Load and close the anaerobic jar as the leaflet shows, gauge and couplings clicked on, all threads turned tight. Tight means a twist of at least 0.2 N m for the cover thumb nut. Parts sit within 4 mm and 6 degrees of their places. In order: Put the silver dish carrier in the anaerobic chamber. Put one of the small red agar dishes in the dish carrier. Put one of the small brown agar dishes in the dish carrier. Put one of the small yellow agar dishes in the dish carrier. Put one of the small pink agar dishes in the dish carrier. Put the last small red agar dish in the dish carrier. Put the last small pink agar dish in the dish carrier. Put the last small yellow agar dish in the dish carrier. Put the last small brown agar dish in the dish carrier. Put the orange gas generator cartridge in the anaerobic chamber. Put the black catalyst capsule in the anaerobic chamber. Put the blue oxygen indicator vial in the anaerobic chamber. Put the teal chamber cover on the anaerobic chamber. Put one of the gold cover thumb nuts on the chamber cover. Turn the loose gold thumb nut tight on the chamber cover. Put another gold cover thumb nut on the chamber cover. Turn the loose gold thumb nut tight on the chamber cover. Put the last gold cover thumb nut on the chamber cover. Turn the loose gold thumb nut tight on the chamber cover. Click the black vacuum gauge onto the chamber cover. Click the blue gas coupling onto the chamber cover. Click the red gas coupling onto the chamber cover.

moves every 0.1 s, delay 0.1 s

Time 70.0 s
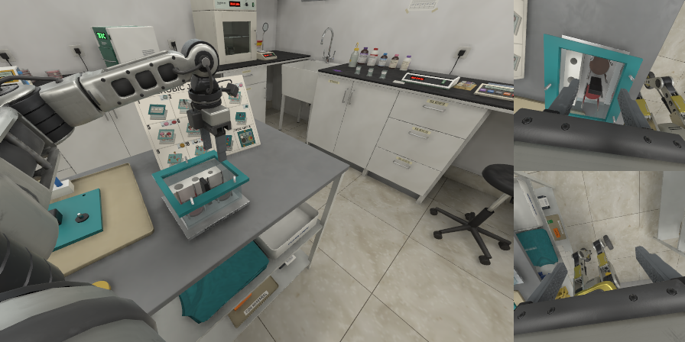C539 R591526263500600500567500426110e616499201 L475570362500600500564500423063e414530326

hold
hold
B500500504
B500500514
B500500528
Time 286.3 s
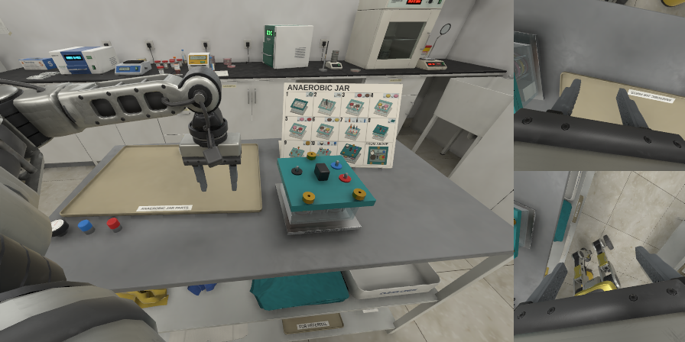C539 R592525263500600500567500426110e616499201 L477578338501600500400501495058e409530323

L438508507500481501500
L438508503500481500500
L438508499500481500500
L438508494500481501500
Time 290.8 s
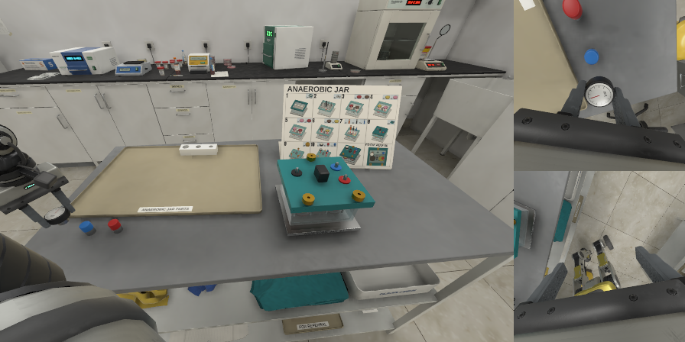C539 R592527263500600500567500426110e616499201 L381596333500600500452500412042e380537261

L557479513e500499521
L558481514e501502528
L558483515
L559485515
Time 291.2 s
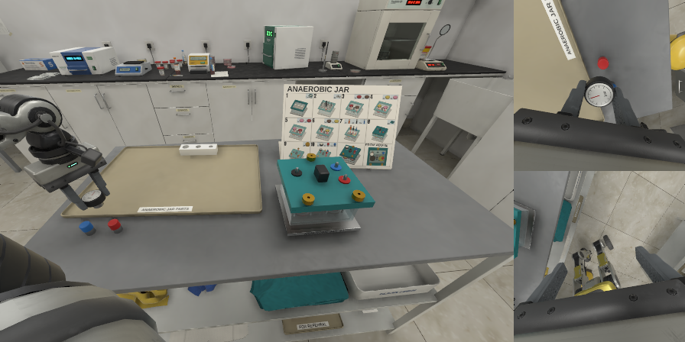C539 R592527263500600500567500426110e616499201 L406587338499600500452500412042e380536269

L559487515
L559487516
L559488515
L560489514
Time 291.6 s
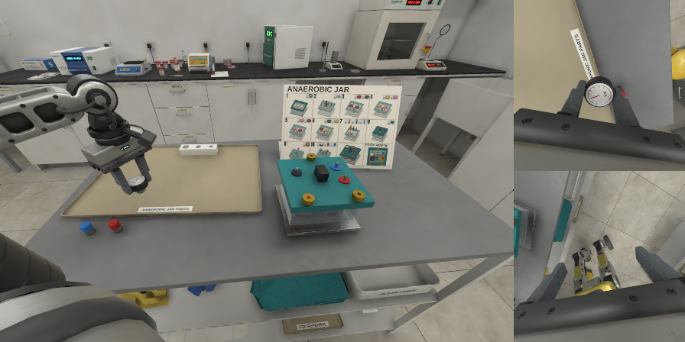C539 R592527263500600500567500426110e616499201 L432581345500600500452500412042e384534288

L561490512
L561490510
L561491508
L561491506e540491541
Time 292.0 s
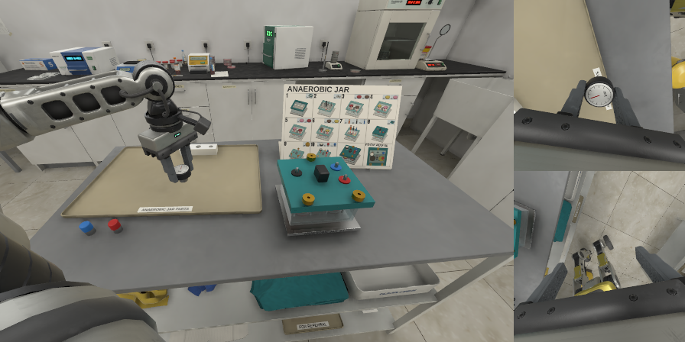C539 R592527263500600500567500426110e616499201 L459577349500600500452499412042e396532310

L561492506
L561492507501501500500
L562494507
L562494508
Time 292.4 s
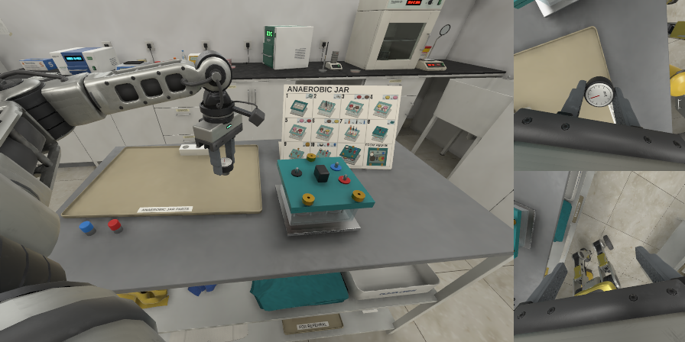C539 R592527263500600500567500426110e616499201 L482574352499600500451499413042e415528327

L562495508
L561496509e558493516
L560498511e557492510
L557500511
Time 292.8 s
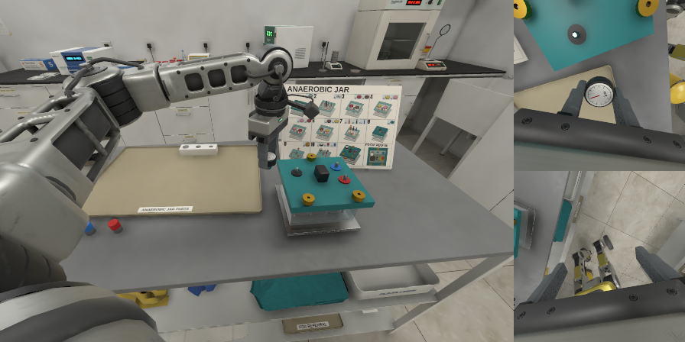C539 R592527263500600500567500426110e616499201 L512572355499600500451499413042e440526336

L544505508
L529508505
L514506504
L504502502
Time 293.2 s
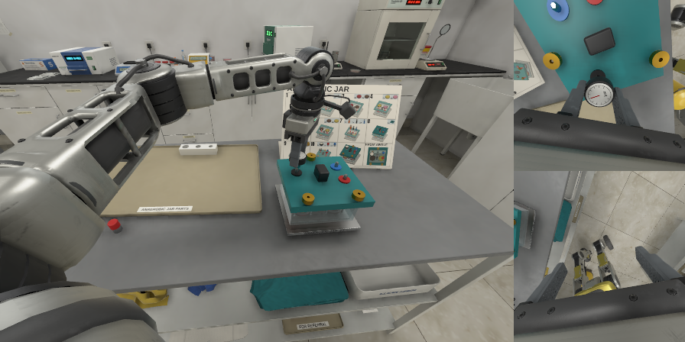C539 R592526263500600500567500426110e616499201 L528573358499600500451499413042e460525337

hold
hold
L499505500
L499510500499500499500
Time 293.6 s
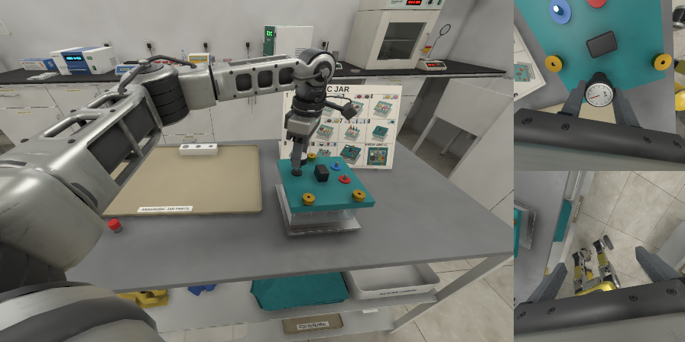C539 R592526263500600500567500426110e616499201 L530574358500600500451500413042e461525337

L499512500
L500512500
L500512500
L500512500
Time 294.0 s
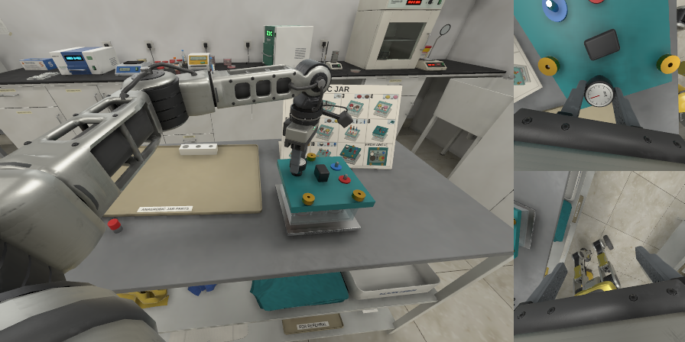C539 R592526263500600500567500426110e616499201 L529579358500600499451500413042e460528338

L500517500500500500500
L500521500
L500522500
hold
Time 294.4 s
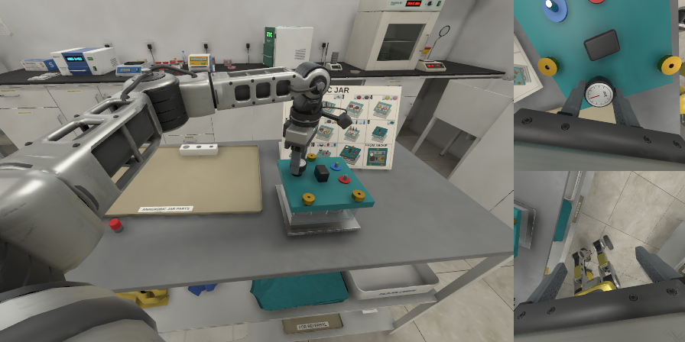C539 R592526263500600501567500426110e616499202 L530579359501600500451501413042e461528338

hold
L500515500
L500509500
L500504500
L500499500
L500498500
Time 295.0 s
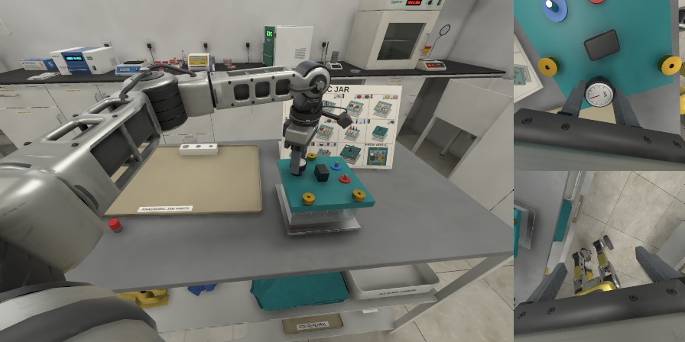C539 R592526263500600500567500426110e616499202 L530579358501600501451501413042e460528338

hold
hold
L500498500499500501516
hold
